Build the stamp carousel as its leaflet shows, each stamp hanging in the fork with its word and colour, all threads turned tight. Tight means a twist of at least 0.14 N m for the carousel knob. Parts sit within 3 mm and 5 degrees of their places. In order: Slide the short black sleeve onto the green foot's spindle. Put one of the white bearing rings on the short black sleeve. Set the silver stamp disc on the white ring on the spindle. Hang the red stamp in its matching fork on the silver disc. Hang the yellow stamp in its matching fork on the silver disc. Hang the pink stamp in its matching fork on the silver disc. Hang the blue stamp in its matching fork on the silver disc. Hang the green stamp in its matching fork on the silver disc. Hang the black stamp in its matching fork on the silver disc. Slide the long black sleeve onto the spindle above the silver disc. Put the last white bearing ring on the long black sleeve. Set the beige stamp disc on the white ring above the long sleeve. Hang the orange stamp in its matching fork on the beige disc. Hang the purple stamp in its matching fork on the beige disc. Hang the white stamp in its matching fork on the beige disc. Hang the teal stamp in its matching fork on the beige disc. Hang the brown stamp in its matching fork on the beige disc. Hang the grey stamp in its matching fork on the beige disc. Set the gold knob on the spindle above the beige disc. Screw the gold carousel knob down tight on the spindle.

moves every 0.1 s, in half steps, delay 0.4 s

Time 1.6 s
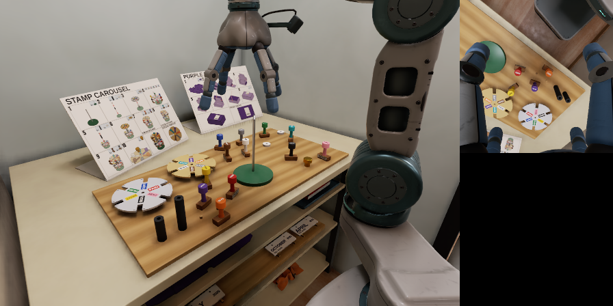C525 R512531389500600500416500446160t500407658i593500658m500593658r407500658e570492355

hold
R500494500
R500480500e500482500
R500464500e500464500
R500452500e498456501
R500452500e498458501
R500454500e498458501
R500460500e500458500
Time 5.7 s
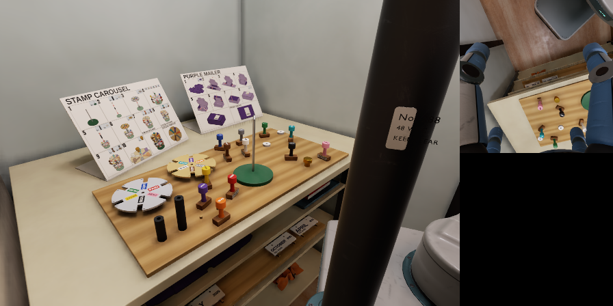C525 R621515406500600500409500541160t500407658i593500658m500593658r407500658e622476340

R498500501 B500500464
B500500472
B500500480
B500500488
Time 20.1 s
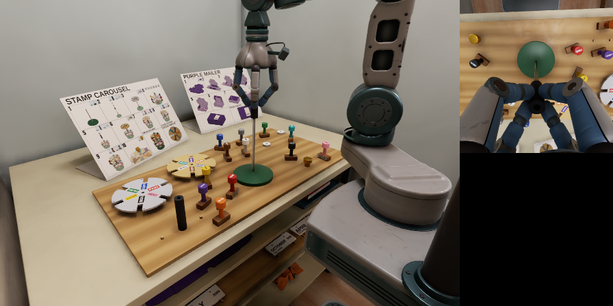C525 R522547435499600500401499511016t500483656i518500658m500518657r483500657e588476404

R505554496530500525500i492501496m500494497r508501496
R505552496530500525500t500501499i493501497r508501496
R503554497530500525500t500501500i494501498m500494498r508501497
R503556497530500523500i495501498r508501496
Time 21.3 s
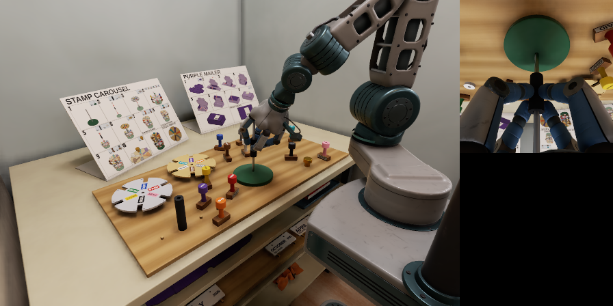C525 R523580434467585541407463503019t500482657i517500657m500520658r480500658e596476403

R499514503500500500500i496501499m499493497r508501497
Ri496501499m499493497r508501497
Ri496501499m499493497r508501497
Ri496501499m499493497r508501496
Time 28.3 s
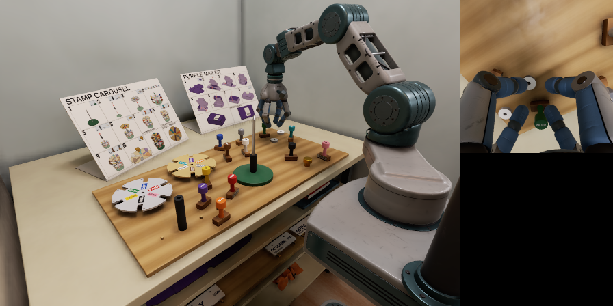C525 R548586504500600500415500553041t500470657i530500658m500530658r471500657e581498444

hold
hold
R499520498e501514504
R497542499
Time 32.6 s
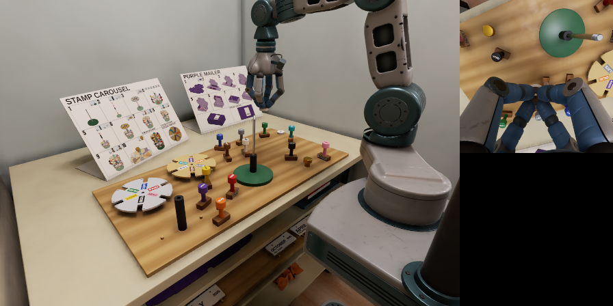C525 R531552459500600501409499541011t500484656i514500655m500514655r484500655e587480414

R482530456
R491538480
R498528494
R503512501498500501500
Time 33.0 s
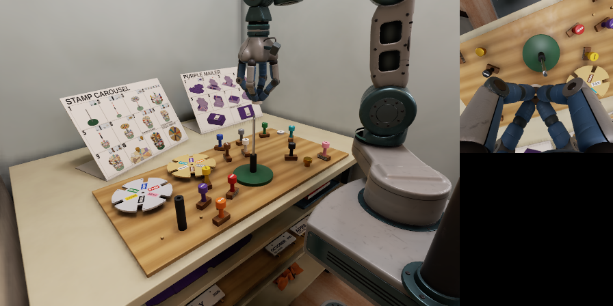C525 R523543439500600501409500541011t500484655i514500655m500514655r484500655e588477407

R503502501
hold
hold
R498504501
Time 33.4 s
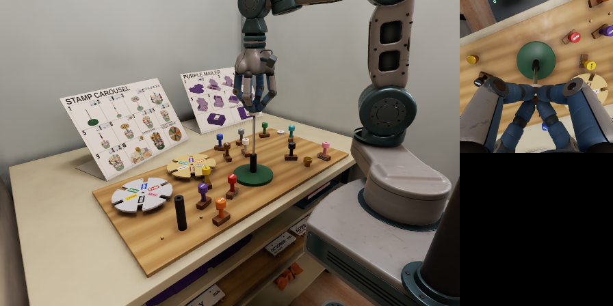C525 R522550435500600501409500541011t500484655i514500655m500514655r484500655e588477407

R498508501
R500510500
R500508500
R500506500
hold
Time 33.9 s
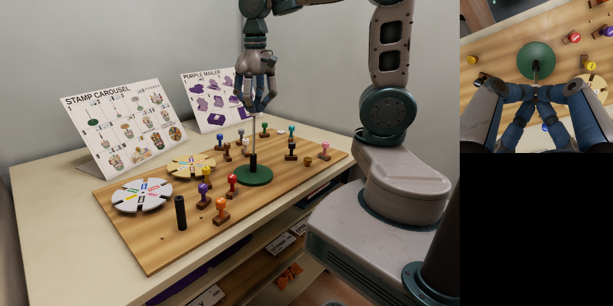C525 R522550435500600500409500541011t500484655i514500655m500514655r484500655e588477407

hold
hold
R500510500t500512494i482500489m500480488r518500490
R500524500t500509496i487500493m500485492r513500493
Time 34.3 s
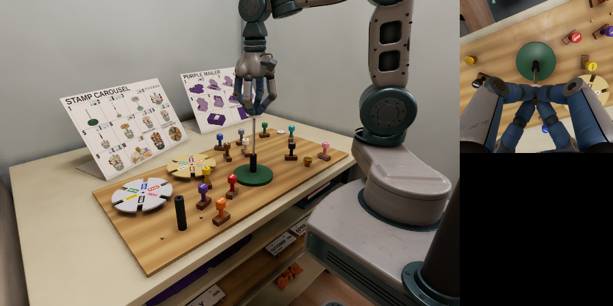C525 R522552435500600500409500541011t500484655i514500655m500514655r484500655e587477407

R500536500t500507497i490500495m500489494r509500495
R500546500t500505498i493500496m500491495r507500497
R500562500t500504498i495500497m500493496r505500497e495512510
R500574500t500503499i496500498m500494497r503500498e487510511
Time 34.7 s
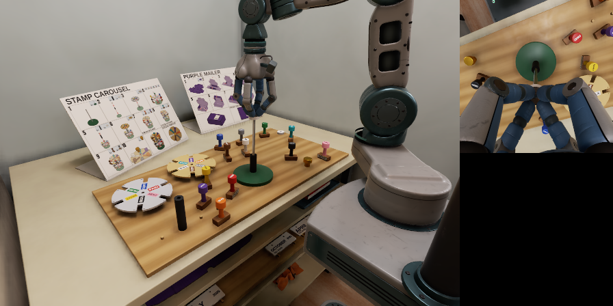C525 R522554435500600500409500541011t500484655i514500655m500514656r484500655e587478407

R502576499t500502499i497500499m500496498r502500499e482510509
R498572501
R500552500t500501499i498500499m500497498
R502530499m500497499r501500500
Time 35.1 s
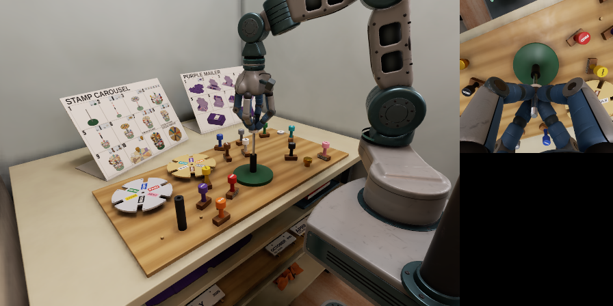C525 R522566435501600500409500541011t500484656i514500655m500514655r484500655e586479408

R499514498t500501500i499500499m500498499
hold
hold
hold
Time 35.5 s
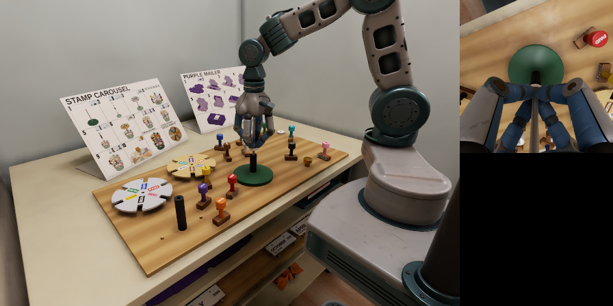C525 R522579435500600500409500541011t500483656i514500655m500513655r484500655e581481411

Rt500497501i504500502m500502501r495500502
Rt500485505i525500509m500520507r468500509
Rt500459509i569500506m500540510r439500507
Rt500441504i587500492m500565504r418500492
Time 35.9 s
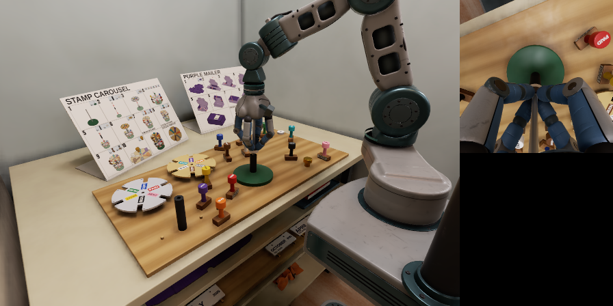C525 R522580435500600500409500541011t500483656i514500655m500513655r484500655e581481411

Rt500451498i579500477m500560496r425500478
Rt500471495i542500482m500541493r454500480
Rt500482494i517500490m500521494r479500487
Rt500489496i511500491r490500492
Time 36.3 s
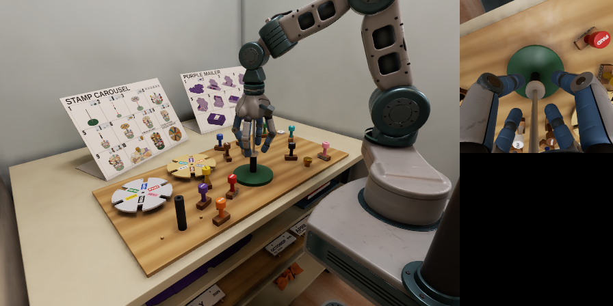C525 R522580435500600500409500541067t500454665i557500665m500540664r442500665e581481411

Ri509500492r493500494
R500486500i507500494m500501499r494500495
R500460500
R495438498500502500500
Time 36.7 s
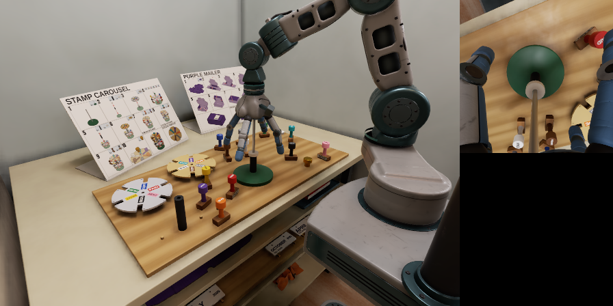C525 R522580435500600500409500541158t500413660i615500646m500590659r384500645e581481411

R485428495500504500500
R458442485500514500500
R423468471500526500500
R396496461499534498500
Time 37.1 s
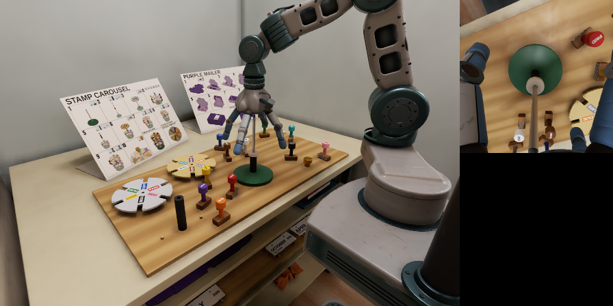C525 R522576435500600500409500541160t500407658i624500638m500593658r377500639e582480410

R384518457500538500500
R384530457500540500500
R389534458501538502500
R401532462501532502500
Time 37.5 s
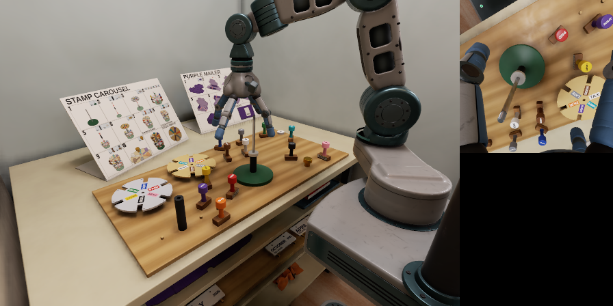C525 R510564431500600500416500554160t500407657i624500638m500593657r376500638e579480409

R423526471501526502500
R426524474501526502500e435532492
R414530468501530502500
R398538461501534502500
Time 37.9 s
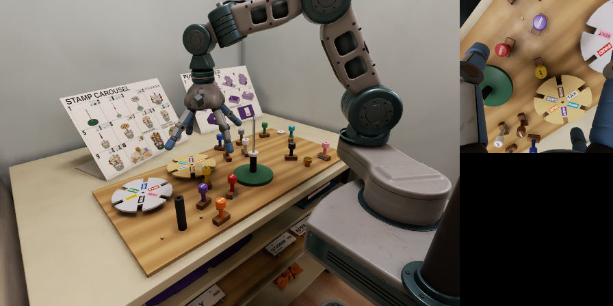C525 R485570422501600500434500575160t500407657i624500638m500593657r376500638e556485409

R389542458501536502500
R391544459501536502500
R397548463501534502500
R419552470501526502500
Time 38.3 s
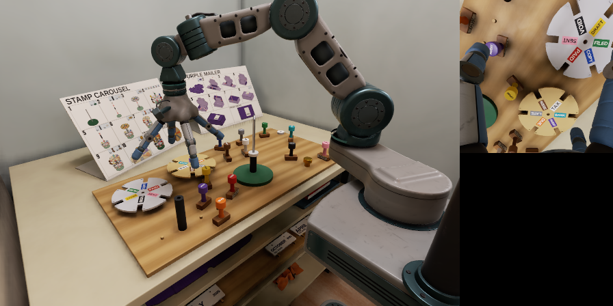C525 R467576415501600500453500588160t500407657i624500638m500593657r376500638e539492407

R456552484499514503500
R483538495499506504500
hold
hold
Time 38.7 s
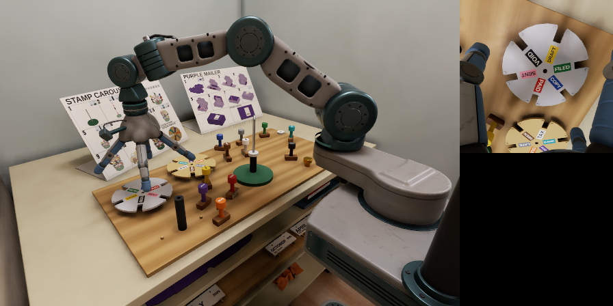C525 R444586407502600500477500597160t500407657i624500638m500593657r376500638e516505401

hold
hold
R503524501
R503546501
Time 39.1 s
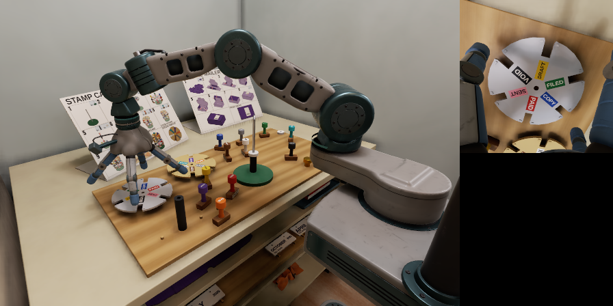C525 R440592405500600500482500598160t500407657i624500638m500593657r376500638e510510400

R501552504e491528505
R501546502
R501528502
hold
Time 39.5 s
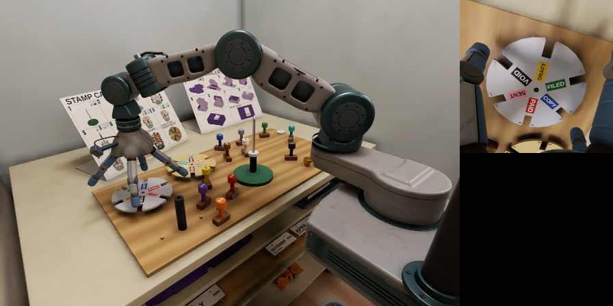C525 R441596405500600500482500598160t500407657i624500638m500593657r376500638e510511400

hold
hold
Rt500505500m500495500
hold
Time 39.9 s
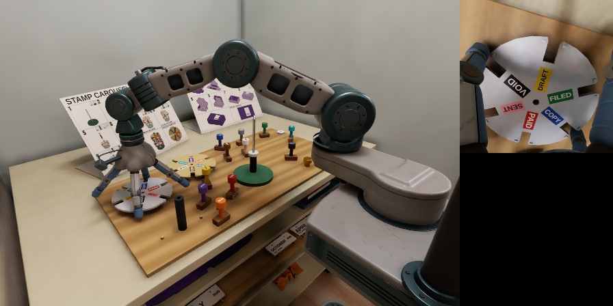C525 R440604406500600500482500598160t500407657i624500638m500593657r376500638e509515400

Rt500505500m500495500
Rt500504500m500495500
Rt500505500m500495500
Rt500505500m500495500
Rt500505500m500495500
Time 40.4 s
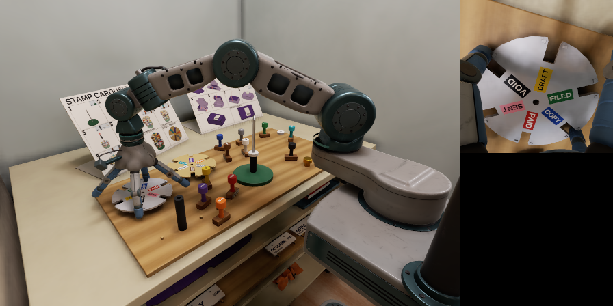C525 R441604406500600500482500598156t500413658i624500638m500588658r376500638e509515400

Rt500505500m500494500
Rt500506500
Rt500506501m500493501
Rt500507501m500492501
Rt500507501
Rm500491501
Rt500507501
Rm500490502
Rt500507501m500495502
Rt500502501
Rt500506501i498500502m500488503r501500501
Ri493500506r504500504
